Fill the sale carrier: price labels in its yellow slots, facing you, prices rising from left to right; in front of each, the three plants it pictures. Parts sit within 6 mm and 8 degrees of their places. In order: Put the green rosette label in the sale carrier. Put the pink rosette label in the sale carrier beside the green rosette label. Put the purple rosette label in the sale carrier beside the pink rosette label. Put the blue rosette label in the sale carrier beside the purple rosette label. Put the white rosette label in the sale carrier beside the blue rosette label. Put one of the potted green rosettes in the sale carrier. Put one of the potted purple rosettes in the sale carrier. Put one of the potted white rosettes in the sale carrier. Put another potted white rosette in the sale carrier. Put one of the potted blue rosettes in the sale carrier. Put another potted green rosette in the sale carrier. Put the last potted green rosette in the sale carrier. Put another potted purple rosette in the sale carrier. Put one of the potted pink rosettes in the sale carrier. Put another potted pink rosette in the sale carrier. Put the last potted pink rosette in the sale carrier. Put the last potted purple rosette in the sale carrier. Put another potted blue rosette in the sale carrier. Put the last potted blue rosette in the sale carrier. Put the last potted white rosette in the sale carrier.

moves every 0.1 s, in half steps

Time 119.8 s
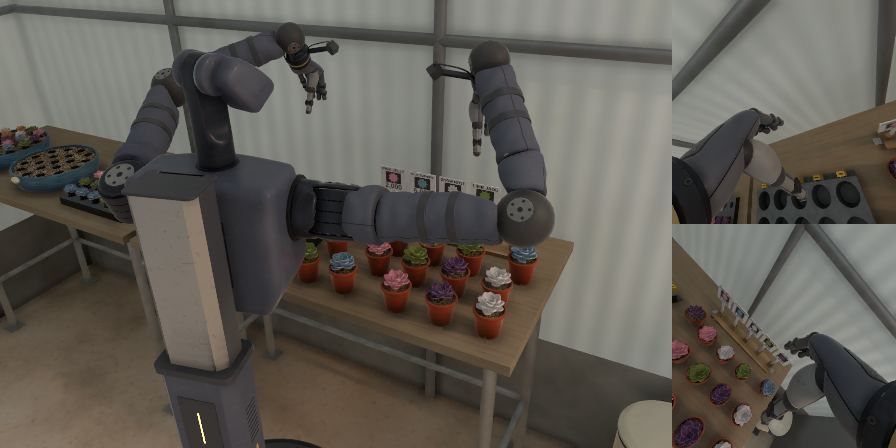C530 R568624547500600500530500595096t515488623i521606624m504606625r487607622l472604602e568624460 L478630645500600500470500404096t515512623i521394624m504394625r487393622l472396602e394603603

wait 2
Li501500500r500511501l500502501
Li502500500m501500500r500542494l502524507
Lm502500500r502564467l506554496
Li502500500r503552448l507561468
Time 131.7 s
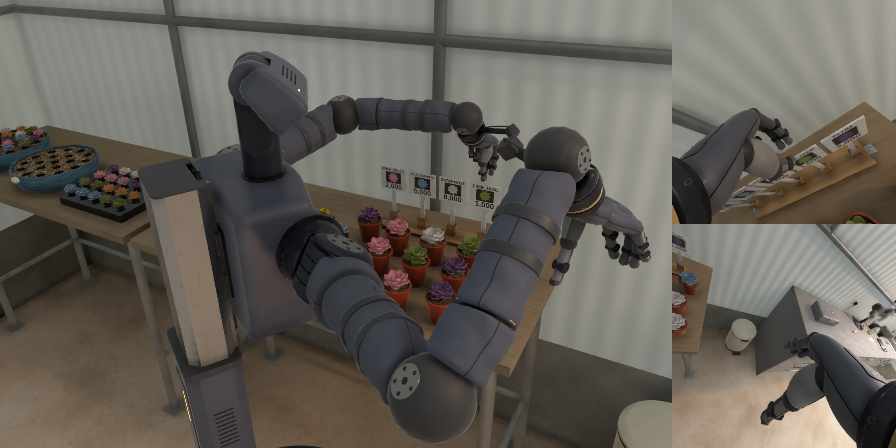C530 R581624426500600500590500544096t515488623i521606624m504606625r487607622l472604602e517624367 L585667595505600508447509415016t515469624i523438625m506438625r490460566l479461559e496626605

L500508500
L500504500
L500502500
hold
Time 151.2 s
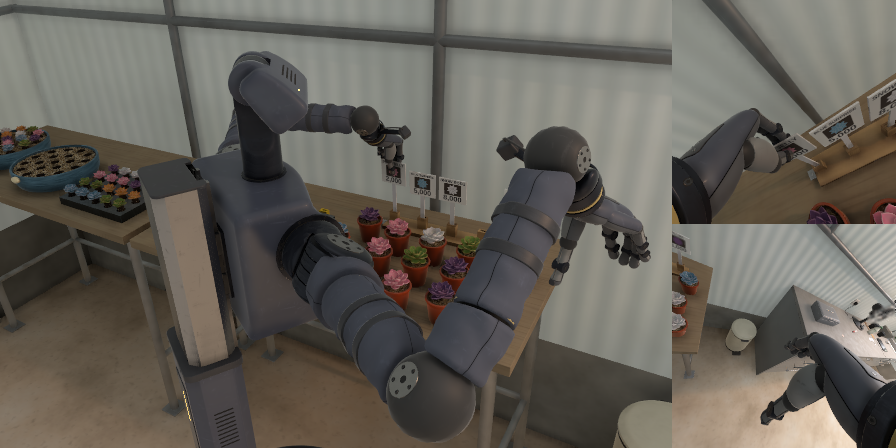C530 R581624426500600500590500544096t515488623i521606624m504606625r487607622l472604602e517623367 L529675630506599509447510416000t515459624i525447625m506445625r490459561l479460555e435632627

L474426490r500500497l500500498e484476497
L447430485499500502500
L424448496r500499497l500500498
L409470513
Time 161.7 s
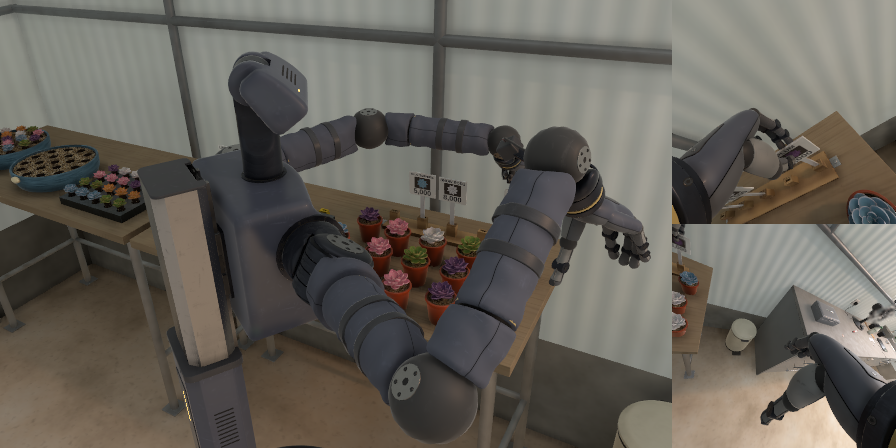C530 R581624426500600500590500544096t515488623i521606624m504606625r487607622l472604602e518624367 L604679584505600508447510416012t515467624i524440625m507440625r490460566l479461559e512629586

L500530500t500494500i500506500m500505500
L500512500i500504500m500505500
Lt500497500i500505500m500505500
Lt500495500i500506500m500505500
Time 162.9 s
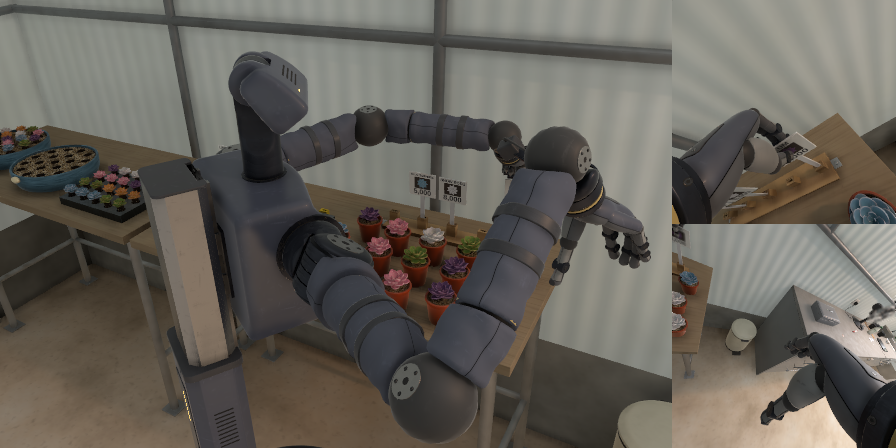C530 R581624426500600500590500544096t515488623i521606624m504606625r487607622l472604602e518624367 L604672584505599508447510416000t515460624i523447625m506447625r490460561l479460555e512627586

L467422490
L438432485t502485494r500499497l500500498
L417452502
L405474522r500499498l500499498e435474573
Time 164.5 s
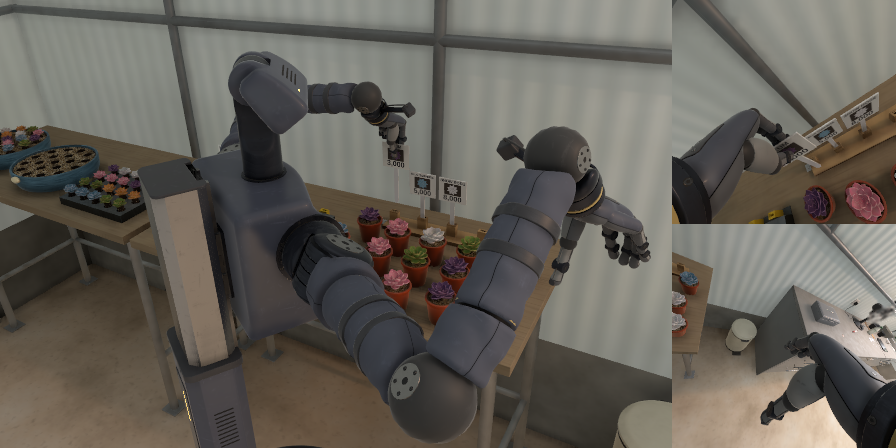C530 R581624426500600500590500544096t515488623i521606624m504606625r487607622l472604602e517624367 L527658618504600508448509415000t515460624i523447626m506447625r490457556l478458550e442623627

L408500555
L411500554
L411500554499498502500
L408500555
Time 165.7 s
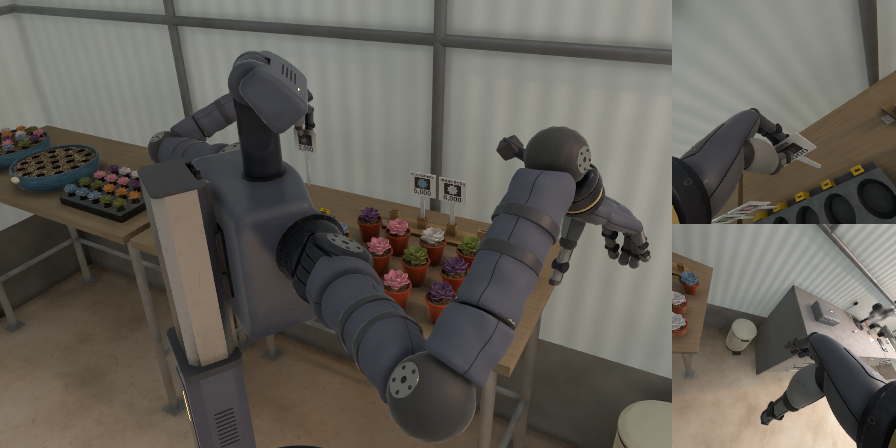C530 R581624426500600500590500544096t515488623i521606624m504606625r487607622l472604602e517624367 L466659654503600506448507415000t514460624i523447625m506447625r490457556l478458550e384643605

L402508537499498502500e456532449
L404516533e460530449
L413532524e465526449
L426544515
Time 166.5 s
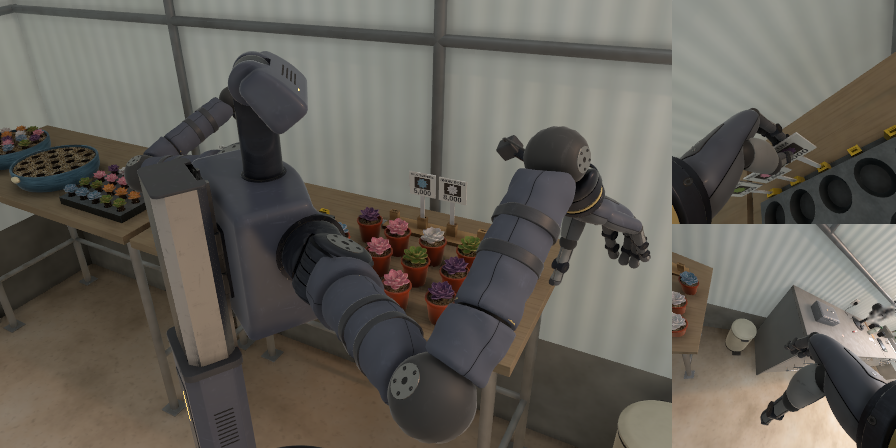C530 R581624426500600500590500544096t515488623i521606624m504606625r487607622l472604602e517624367 L442670662503600506449506414000t514460624i523448625m506447625r490457556l478458550e372651588

L501500498
hold
L500502500
L502508501
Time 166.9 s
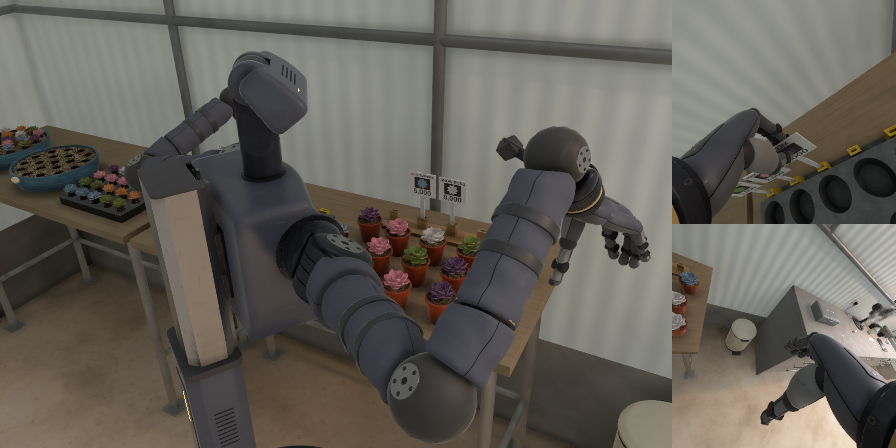C530 R581624426500600500590500544096t515488623i521606624m504606625r487607622l472604602e517624367 L442670662503600506449506414000t514460624i523448625m506447625r490457556l478458550e372651588

L504512502
L502512501
L500510500
L500510500
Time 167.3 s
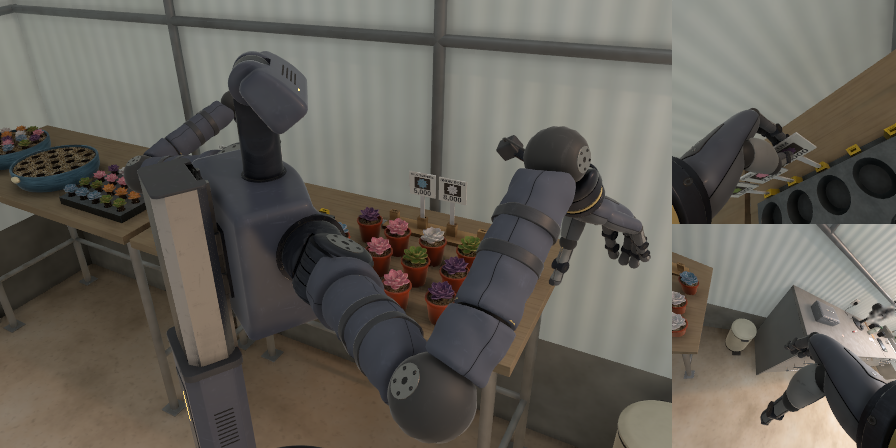C530 R581624426500600500590500544096t515488623i521606624m504606625r487607622l472604602e517624367 L442673662503600506449506414000t514460624i523448625m506447625r490457556l478458550e372651588

L500510500
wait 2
L500500500
hold
L500502500
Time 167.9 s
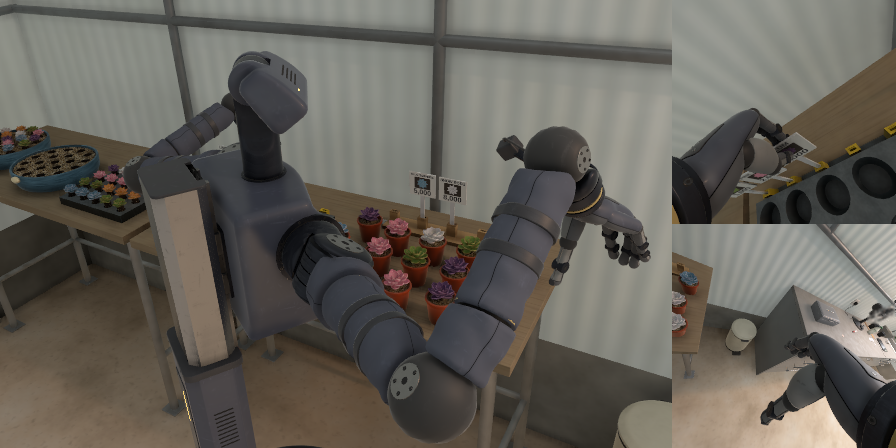C530 R581624426500600500590500544096t515488623i521606624m504606625r487607622l472604602e517624367 L442674662503600506449506414000t514460624i523448625m506447625r490457556l478458550e371652587

L502514501e501508498
L501528503497502501500e503510499
L501532503
L501528503497502501500t501489496i499506497m500506497
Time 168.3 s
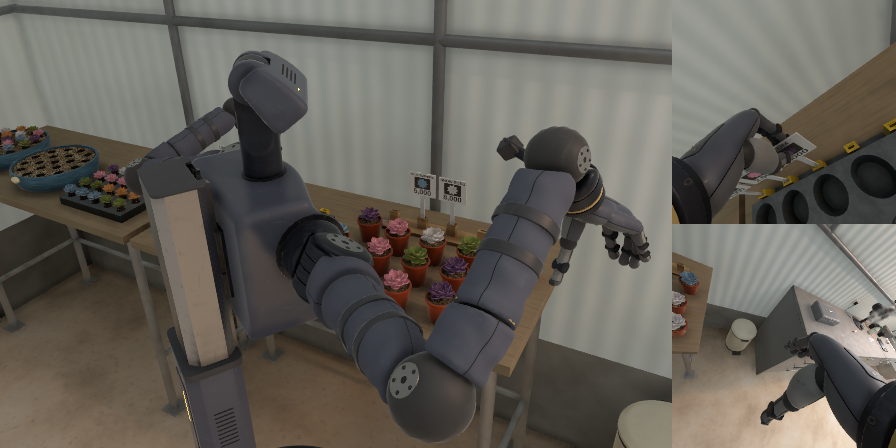C530 R581624426500600500590500544096t515488623i521606624m504606625r487607622l472604602e517623367 L442679662502600504448505415000t514460624i523448625m506447625r490457556l478458550e372653587

L499516502t500496499i500502499m500502499
Lt500501500i500499500m500499500
L500500500t500502500i500498500m500498500
Lt500503500i500497500m500497500
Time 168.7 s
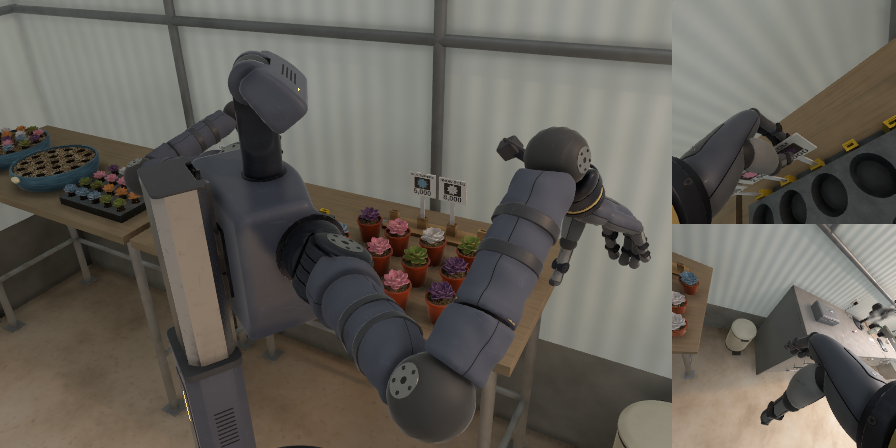C530 R581624426500600500590500544096t515488623i521606624m504606625r487607622l472604602e517623367 L442681662502600503447504415001t514462624i524446625m506446625r490457556l478458550e372653587

Lt500504500i500496500m500496500
Lt500506500i500492500m500493500r500502504l501502504
Lt501504500r500501504l500501503
Lt501503500r500502507l501502506
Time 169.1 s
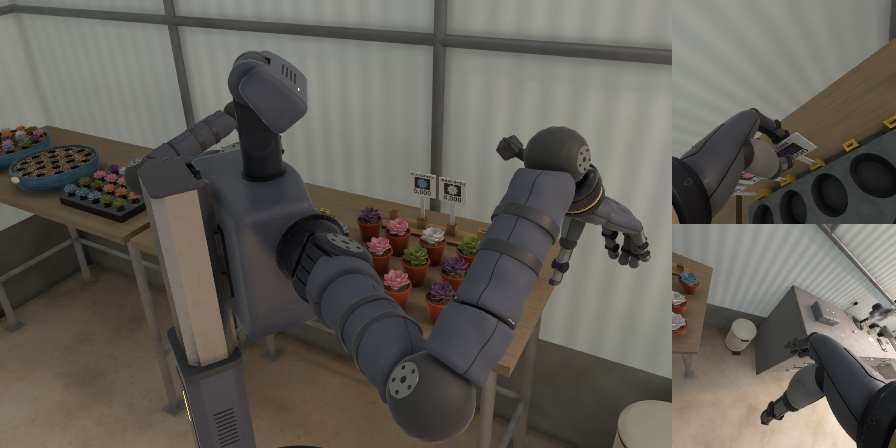C530 R581624426500600500590500544096t515488623i521606624m504606625r487607622l472604602e517623367 L442681662502600503447504415013t514468624i524439625m506439625r490458559l478459553e372653587

L500496500r500501504l500501503
L500484500r500500504l500500502
L503468499r500500502l500500502
L512444495r500500502
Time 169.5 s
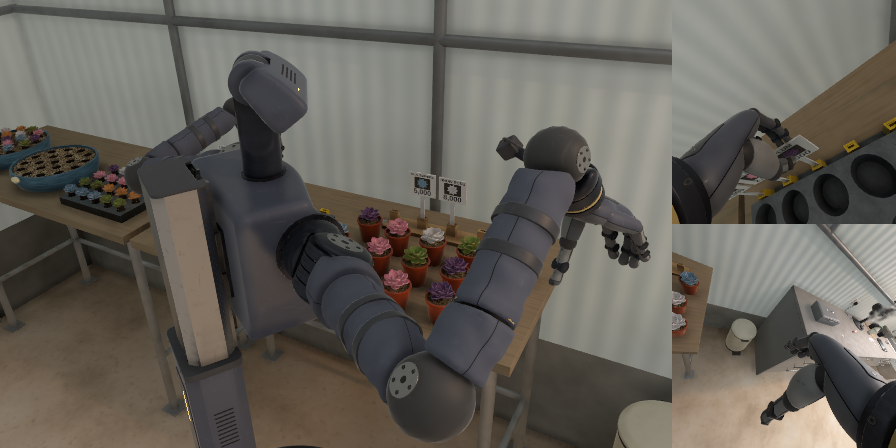C530 R581624426500600500590500544096t515488623i521606624m504606625r487607622l472604602e517623367 L443678662502600504447504415016t515469624i524438625m506438625r490459564l478460557e372652588

L526428488r500500502e516486530
L556444476r500500502l501500501e522486537
L586470464r500501501l501500501e529482545
L600488460r500501501e535478551
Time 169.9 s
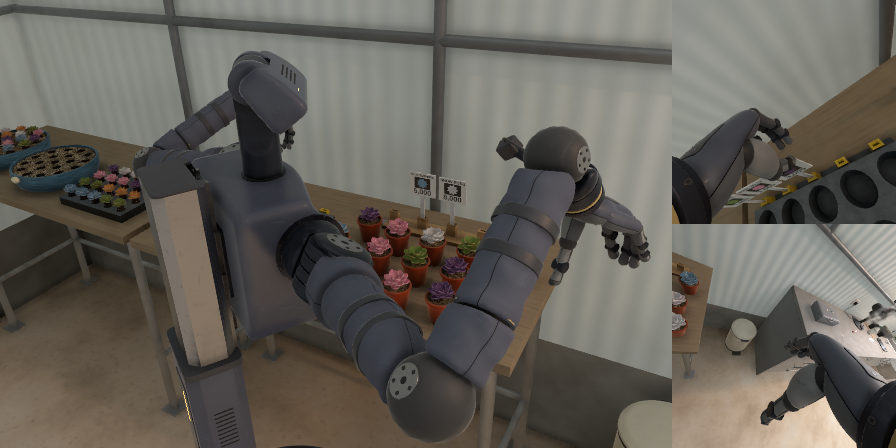C530 R581624426500600500590500544096t515488623i521606624m504606625r487607622l472604602e517624367 L454666657502600504447504415016t515469624i524438625m506438625r490459566l479460559e377648596

L602498459501500498500l500501501
L601502458
L600500460501500498500
L600500460503500499500
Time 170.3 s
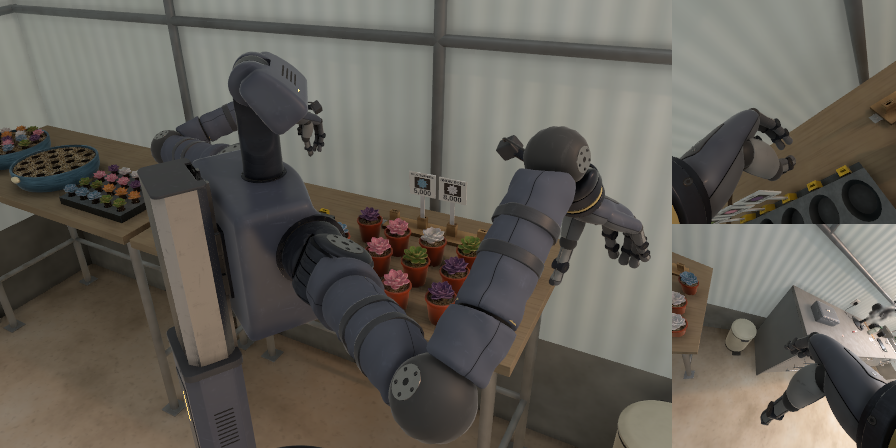C530 R581624426500600500590500544096t515488623i521606624m504606625r487607622l472604602e518624367 L477666648503600504448505415016t515469624i524438625m506438625r490460566l478461560e387642608

L601500458
L601500458501500498500
L601500458502500496500
L601500458
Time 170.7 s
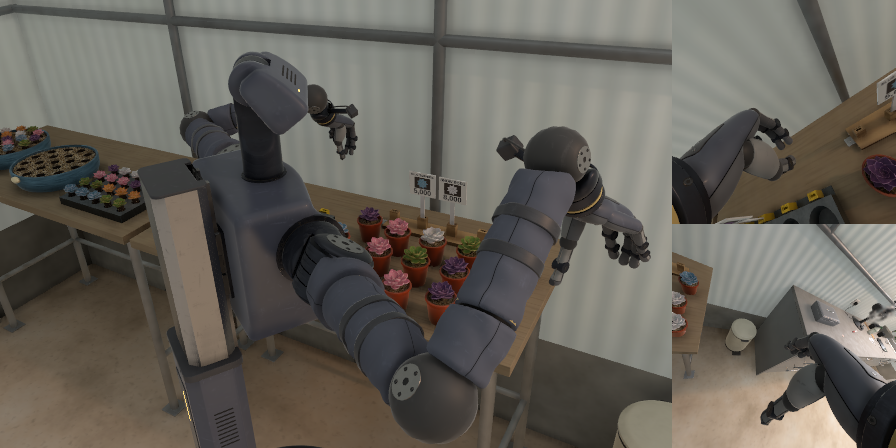C530 R581624426500600500590500544096t515488623i521606624m504606625r487607622l472604602e518624367 L500666639504600506448507415016t515469624i524438625m506438625r490460566l478461560e405634620

L601498458501500498500
L601498458503500499500e606466529
L601500458e610462520
L600500460501500498500
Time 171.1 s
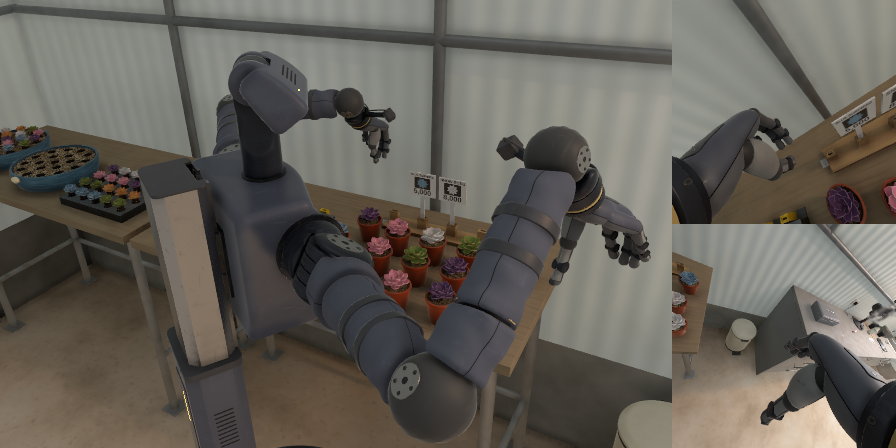C530 R581624426500600500590500544096t515488623i521606624m504606625r487607622l472604602e517624367 L522666629504600507448508415016t515469624i524438625m506438625r490460566l478461560e429627626

L600500460501500498500
L595502460
L587506463501500498500
L561510474
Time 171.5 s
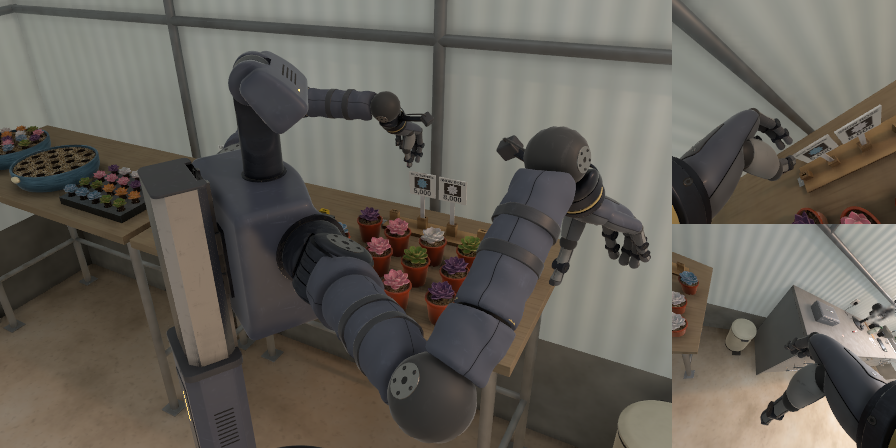C530 R581624426500600500590500544096t515488623i521606624m504606625r487607622l472604602e517624367 L544667620505600508448509415016t515469624i524438625m506438625r490460566l478461560e453623626

L533512487
L512508495
L500502500501500498500
hold
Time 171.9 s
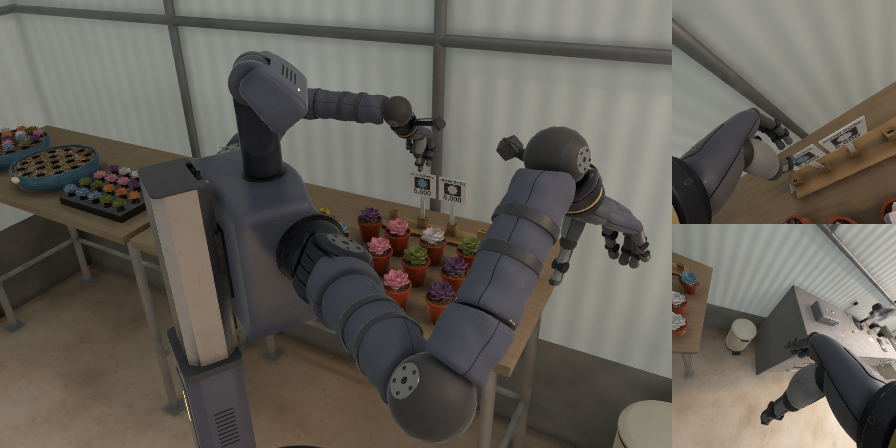C530 R581624426500600500590500544096t515488623i521606624m504606625r487607622l472604602e517624367 L548668619505600508448510415016t515469624i524438625m506438625r490460566l478461560e457623625

L500500500
L500502500
L500512500500502500500
L500524500e500502500
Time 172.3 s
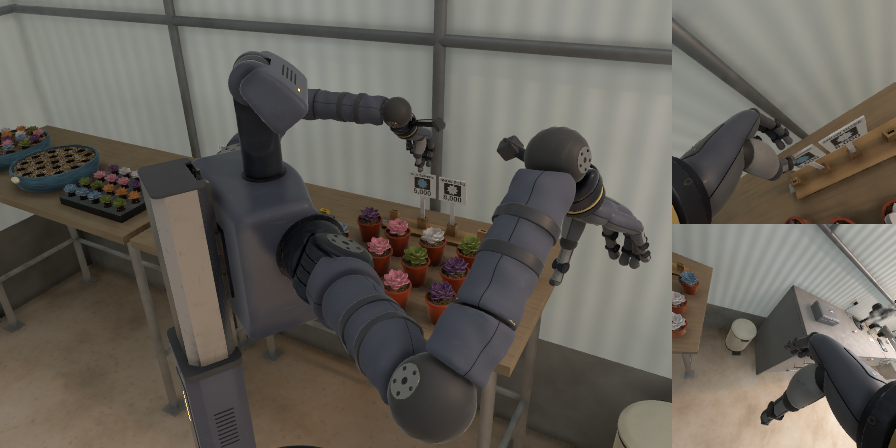C530 R581624426500600500590500544096t515488623i521606624m504606625r487607622l472604602e517624367 L548669619505600508448510415016t515469624i524438625m506438625r490460566l478461560e457624625

L500542500
L500554500500502500500t500496500i500504500m500504500
L500548500t500495500m500505500
L498530499i500505500m500505500
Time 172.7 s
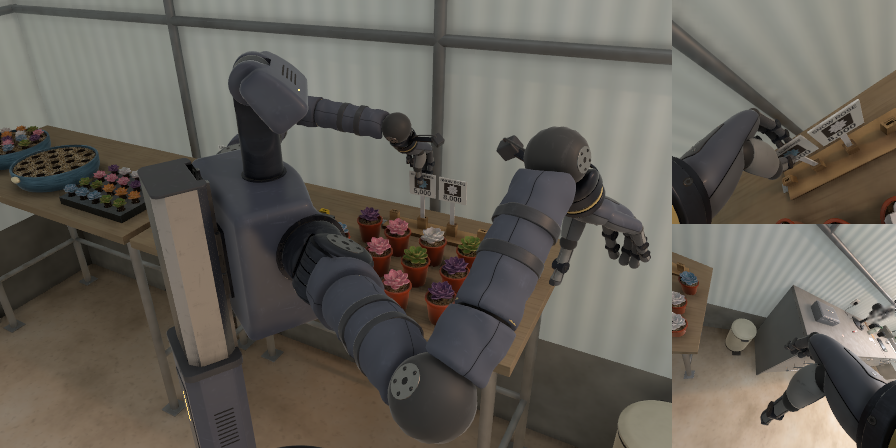C530 R581624426500600500590500544096t515488623i521606624m504606625r487607622l472604602e517624367 L548679619505600508447510416010t515466624i524440625m506441626r490460566l478461560e457627625

L498514499t500496500i500505500m500505500
Lt500496500i500505500m500505500
Lt500496500i500505500m500505500
Lt500496500i500505500m500504500
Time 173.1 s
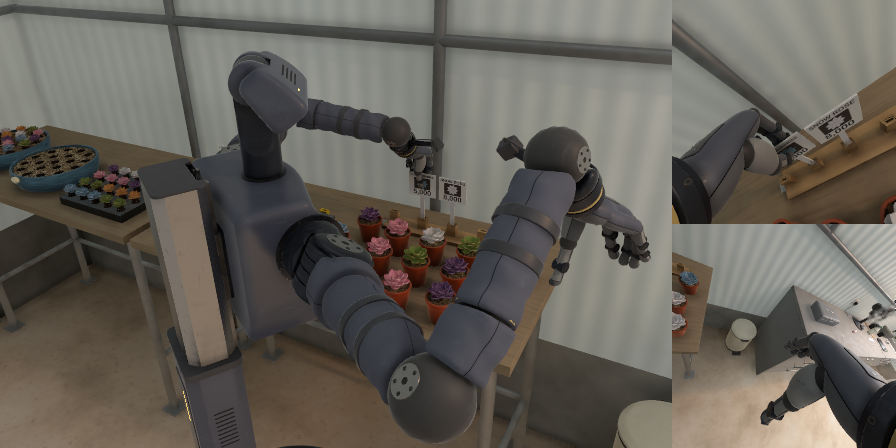C530 R581624426500600500590500544096t515488623i521606624m504606625r487607622l472604602e517624367 L548681618505600508447510416001t515462625i524446626m506446626r490460566l478461560e457628626

Lt500497499i499501499m500502499
Lt501490496i499503498m500504497r500499498l501499498
L500500500t502484494i498505497m499506496r500500497
L500486500t502485494i499507497m499507496l501499497
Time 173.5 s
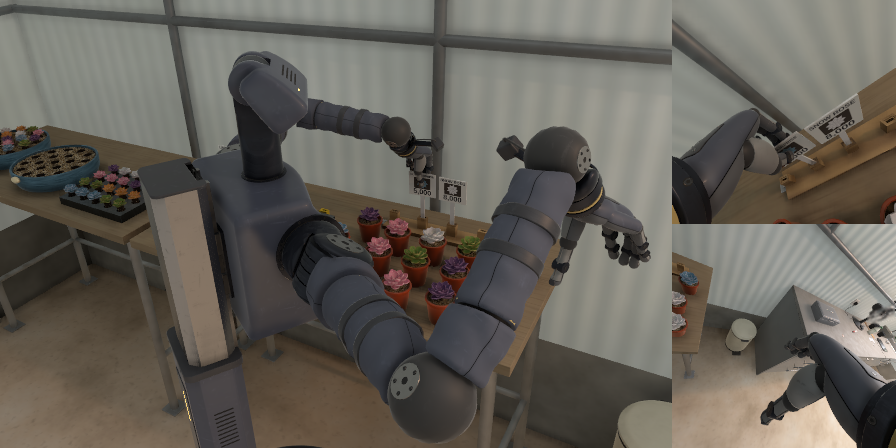C530 R581624426500600500590500544096t515488623i521606624m504606625r487607622l472604602e517624367 L548681618505600508447510416000t515460624i524446625m506447625r490459565l479461558e457628626

L500470500i498508497m499508496r500500497
L500448500r500500497l501500498
L495430497t501486495r500500497l500500498e495468497
L472426489r500500497l500500498
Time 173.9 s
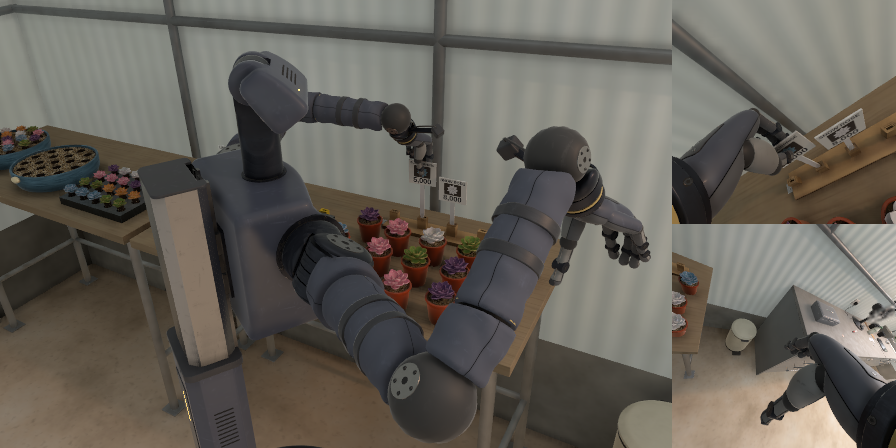C530 R581624426500600500590500544096t515488623i521606624m504606625r487607622l472604602e517624367 L548671618506600508447510416000t515460624i523447625m506448625r490460561l479460555e457624625

L445430484
L423448498r500499497l500499498
L408470515499498502500
L405486531
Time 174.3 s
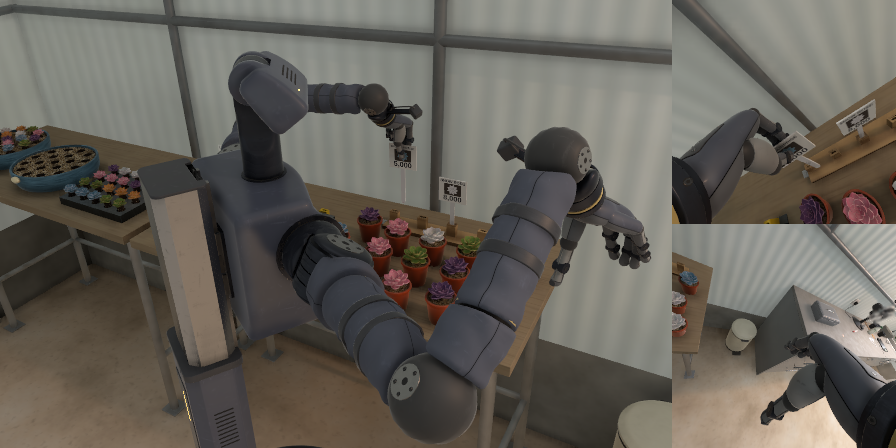C530 R581624426500600500590500544096t515488623i521606624m504606625r487607622l472604602e517624367 L532659618505600508447510416000t515460624i523447625m506448625r490459558l478459553e442622627

L406496543r500499498l500499498
L409500549499500502500
L411500550
L410500552499498502500i499507498m500507497r499499499
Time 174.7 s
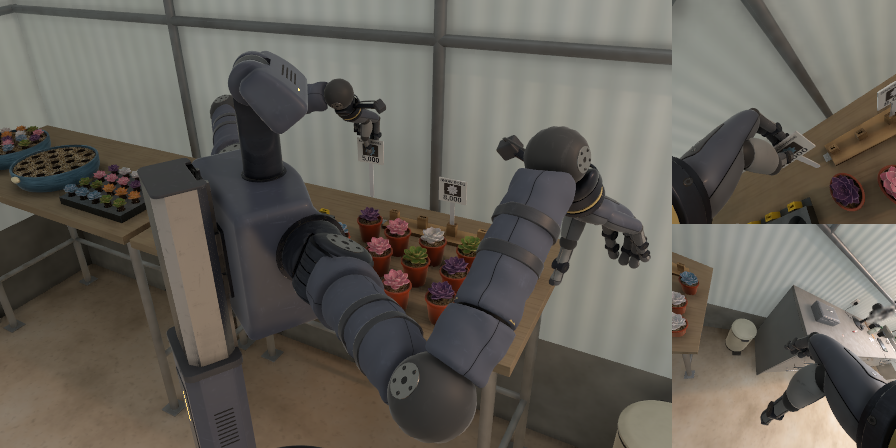C530 R581624426500600500590500544096t515488623i521606624m504606625r487607622l472604602e517624367 L511658628505600508447509416000t515460624i523447625m506448625r490458556l478458551e419629625

L412498553
L411500550498500504500
L410500547
L409502545499498502500e426542455
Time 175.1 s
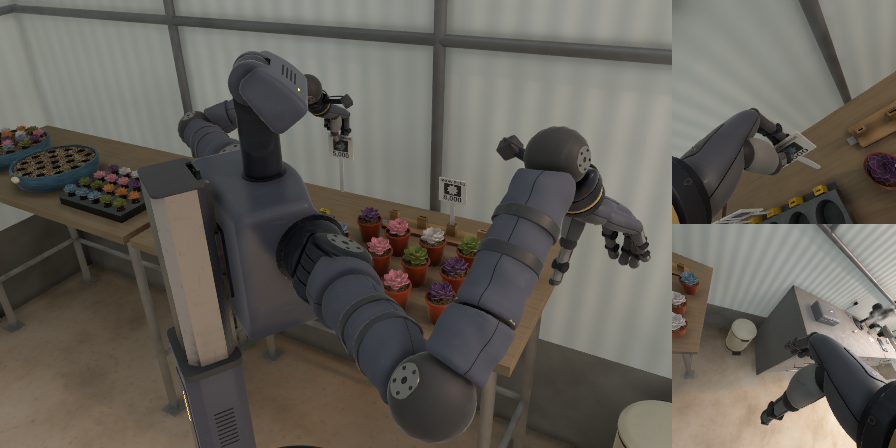C530 R581624426500600500590500544096t515488623i521606624m504606625r487607622l472604602e517624367 L491658640503600507448507415000t515460624i524447625m507448625r490458556l478458551e399636617

L406504541
L405510536
L405518531
L415532523497500501500
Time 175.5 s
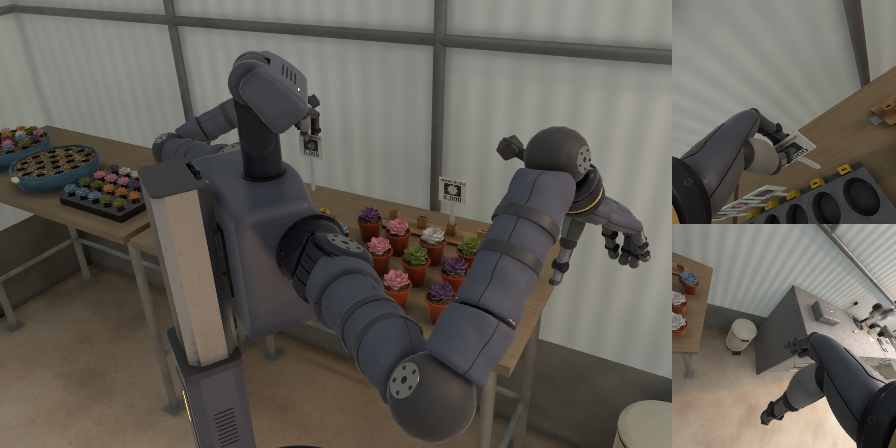C530 R581624426500600500590500544096t515488623i521606624m504606625r487607622l472604602e517624367 L470661648503600507448507415000t515460624i524447625m507448625r490458556l478458551e384645604

L430544515e456534445
L461544508
L488532503
L500516500
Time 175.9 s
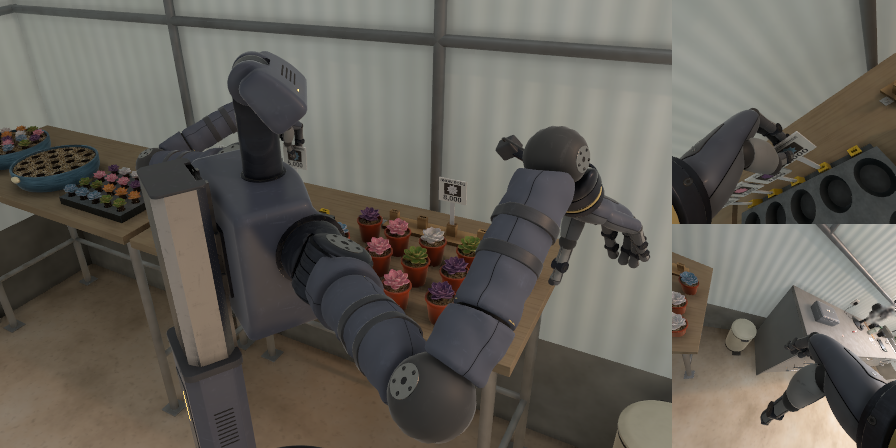C530 R581624426500600500590500544096t515488623i521606624m504606625r487607622l472604602e517624367 L460669650503600505448506415000t515460624i524447625m507448625r490458556l478458551e377650596

L501506498
hold
hold
L504502502500502500500
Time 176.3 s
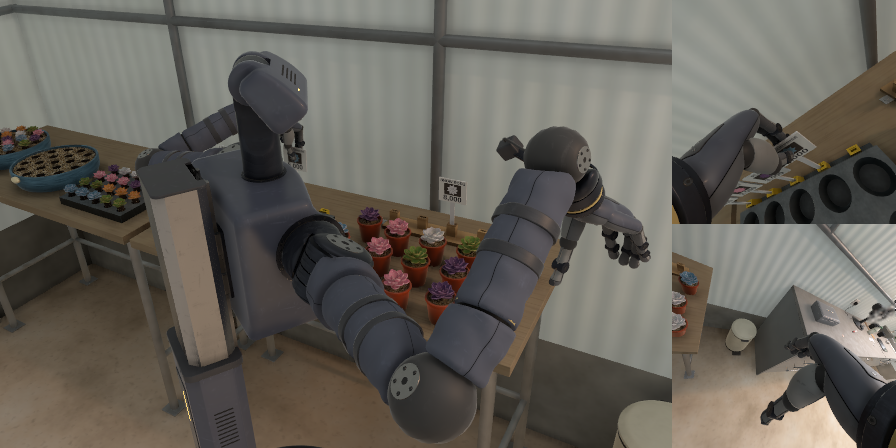C530 R581624426500600500590500544096t515488623i521606624m504606625r487607622l472604602e517624367 L460670650503600505448506415000t515460624i524447625m507448625r490458556l478458551e377650595

L508504502500506500500
L506506501500506500500
L503508499
L500508500
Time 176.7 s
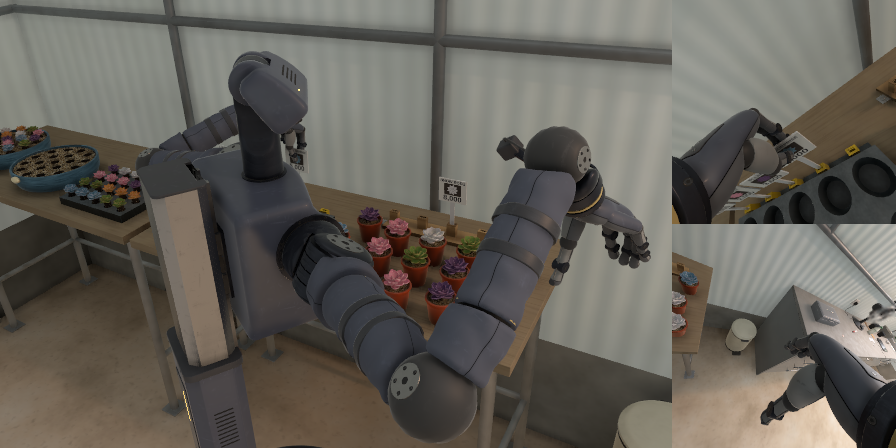C530 R581624426500600500590500544096t515488623i521606624m504606625r487607622l472604602e517624367 L462672650503600505445506416000t515460624i524447625m507448625r490458556l478458551e377650596

L500510500
L500512500
L500510500
L500506500
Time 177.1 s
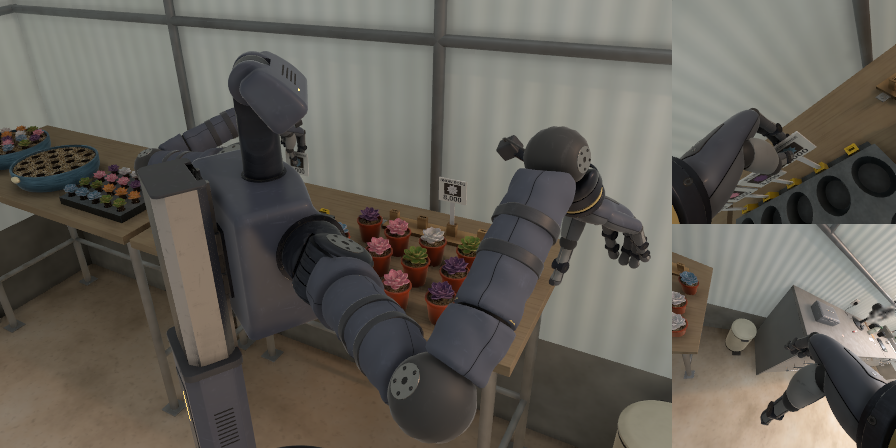C530 R581624426500600500590500544096t515488623i521606624m504606625r487607622l472604602e517624367 L462674650503600505445506416000t515460624i524447625m507448625r490458556l478458551e376650595

hold
hold
hold
L499514502498502499500
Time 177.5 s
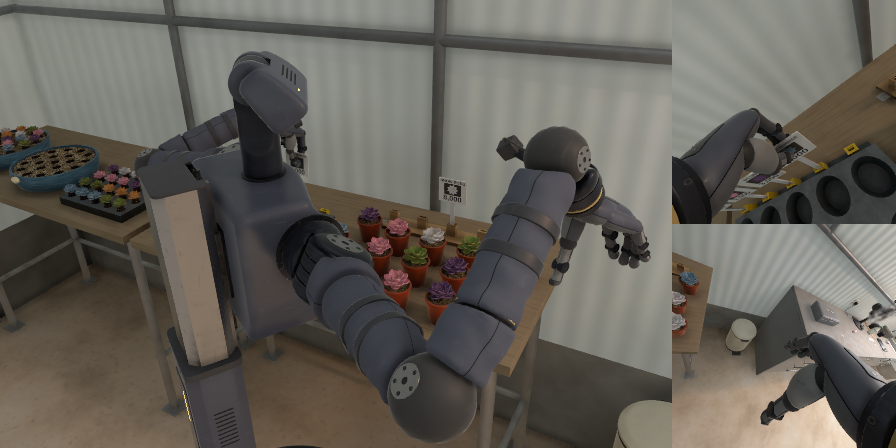C530 R581624426500600500590500544096t515488623i521606624m504606625r487607622l472604602e517624367 L462675650503600505445506417000t515460624i524447625m507448625r490458556l478458551e376650595

L498530504e495512491
L496534505496500498500
L496528505t501489496i499505498m499506497r500499500
L499514502498502499500t500496499i500502499m500502499r500499500
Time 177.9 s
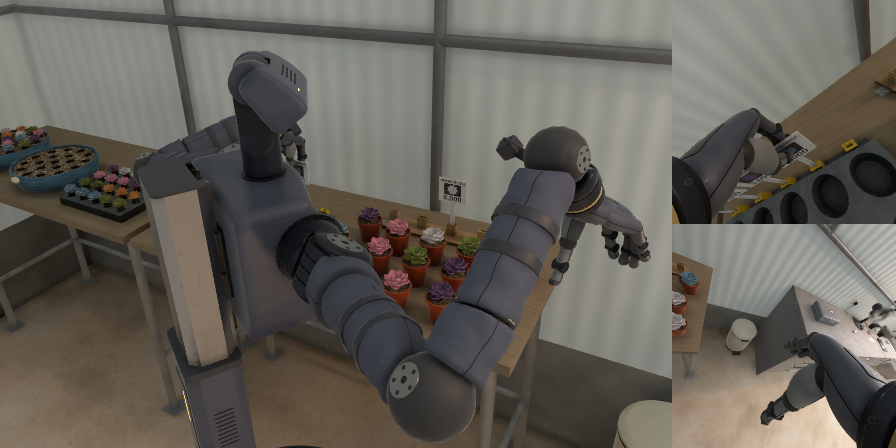C530 R581624426500600500590500544096t515488623i521606624m504606625r487607622l472604602e517624367 L461681651504600503445505417000t515461624i524447625m507447625r490457556l478458551e375652593

Lt500501500i500499500m500499500r500501500
L500500500500500500500t500502500i500498500m500498500r500501500
Lt500503500i500497500m500497500
Lt500504500i500496500m500496500
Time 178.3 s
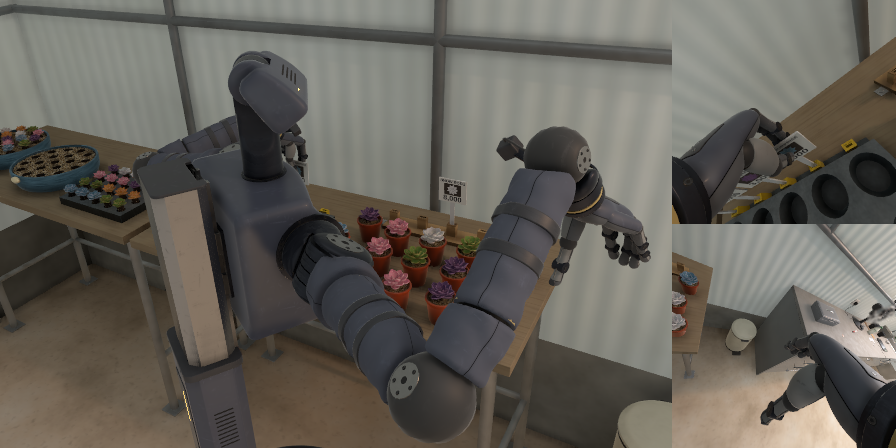C530 R581624426500600500590500544096t515488623i521606624m504606625r487607622l472604602e517624367 L461681651504600503444505417004t515464624i524444625m507445626r490458556l478458551e375652593

Lt500507500i500493500m500492500r500500503l500501504
Lt500504500r500501504l500501503
Lr500501507l501502506
L500496500l501501503
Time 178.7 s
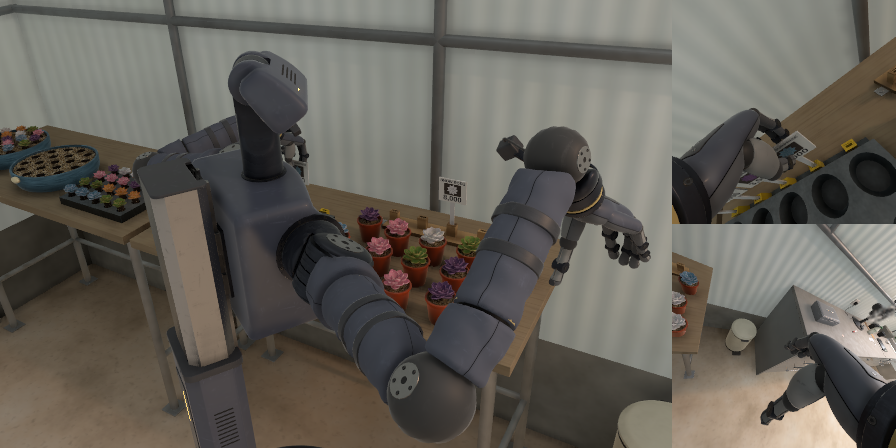C530 R581624426500600500590500544096t515488623i521606624m504606625r487607622l472604602e517624367 L461681651504600503444505417015t515468624i524438625m507438626r490459562l478460556e375652593

L500484500r500501504l500500503
L503468499r500500502l500500502
L512444495r500500502
L526426488r500500502e524490534
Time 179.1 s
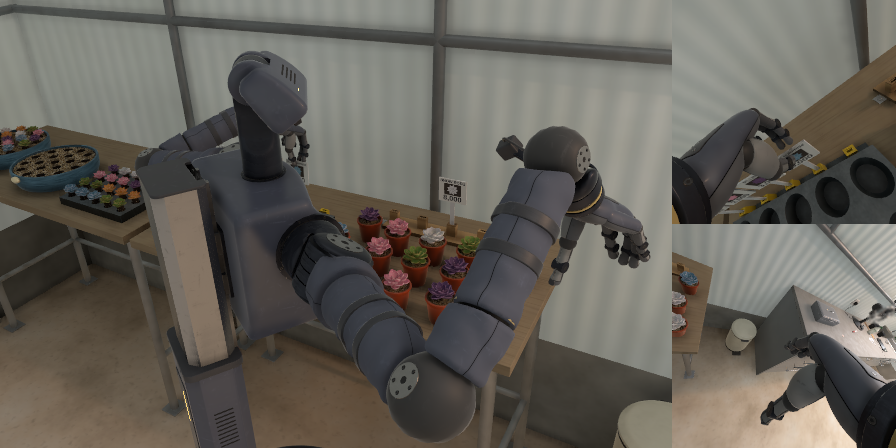C530 R581624426500600500590500544096t515488623i521606624m504606625r487607622l472604602e517624367 L463672650504600503444505417016t515468624i524438625m507437626r490460565l478460558e377650595

L556444476l501500501
L586472464
L600490460502498501500
L602498459503498499500
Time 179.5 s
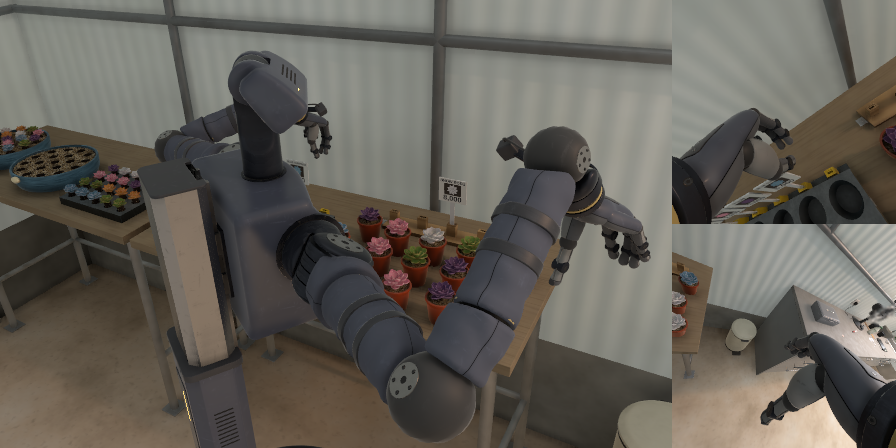C530 R581624426500600500590500544096t515488623i521606624m504606625r487607622l472604602e517624367 L482666642504600504445505417016t515468624i524438625m507437626r490460566l479460559e387643608

L601500458
L601500458501500498500
L601500458503500499500
L601500458503498499500
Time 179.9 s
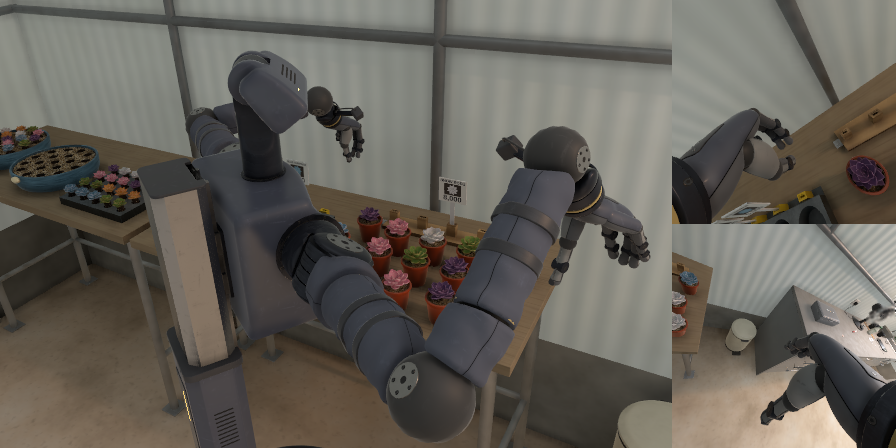C530 R581624426500600500590500544096t515488623i521606624m504606625r487607622l472604602e517624367 L504666633504600505445507417016t515468624i524438625m507437626r490460566l479460559e406634620

L601500458
L601500458503500499500e614460527
L601500458504500497500e612460517
L599498457
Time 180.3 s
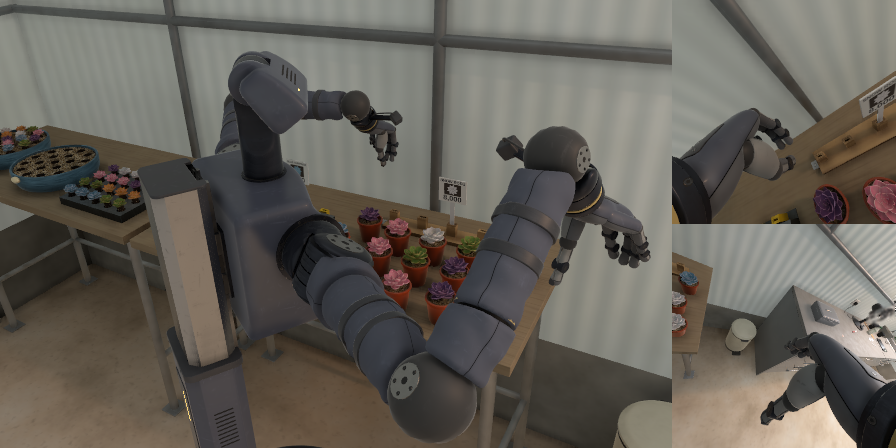C530 R581624426500600500590500544096t515488623i521606624m504606625r487607622l472604602e517624367 L527666623505600507446509416016t515468624i524438625m507437626r490460566l479460559e431625627

L599498457501498498500
L601500458503498499500
L601500458
L599500457
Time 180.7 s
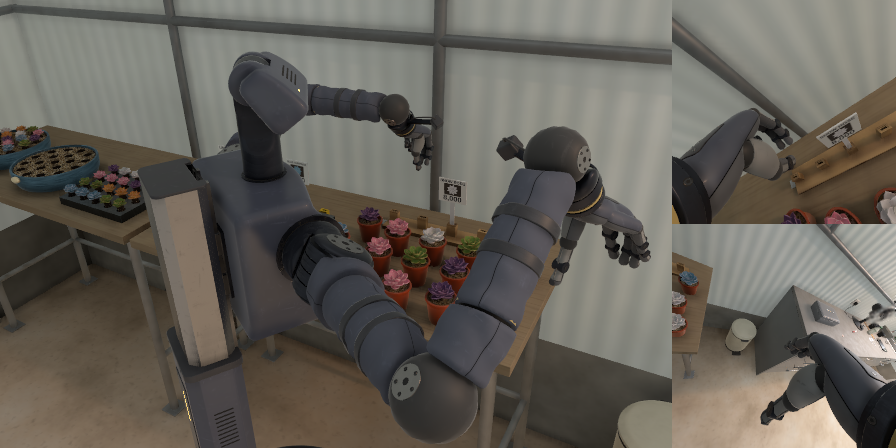C530 R581624426500600500590500544096t515488623i521606624m504606625r487607622l472604602e518624367 L549666614505600508447510416016t515468624i524438625m507437626r490460566l479460559e457620625

L594502459501500498500e600488469
L587506463e588488465
L561510474
L531512486503500499500
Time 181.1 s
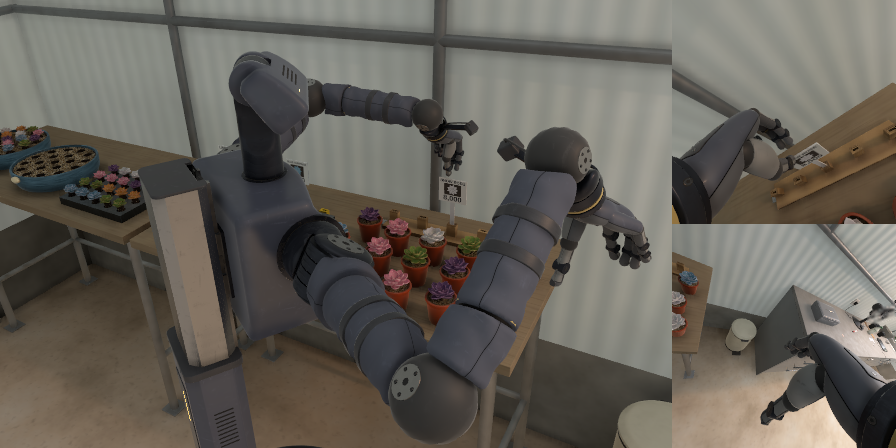C530 R581624426500600500590500544096t515488623i521606624m504606625r487607622l472604602e517624367 L566668607505599509447510416016t515468624i524438625m507437626r490460566l479460559e476618618

L511508496
L503502499
hold
hold
